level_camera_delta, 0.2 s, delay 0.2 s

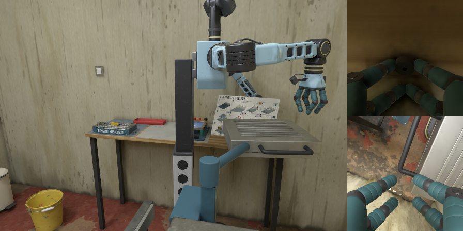R 502 211 887, 0 100 0, -25 0 97, 21, tips 19 -18 131, 19 18 131, -19 18 131, -19 -18 131. L 619 543 1811, 10 93 34, -96 0 27, 20, tips 19 18 130, 19 -19 131, -19 -6 126, -19 7 126. Base. Camera 1426, 0 25 97, 100 2 0

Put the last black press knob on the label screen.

R500500500500500500499t500501500i500500500m500500500r500501500 L499493499500500500485t500491497i500515494m500501500r500499500 B500500500
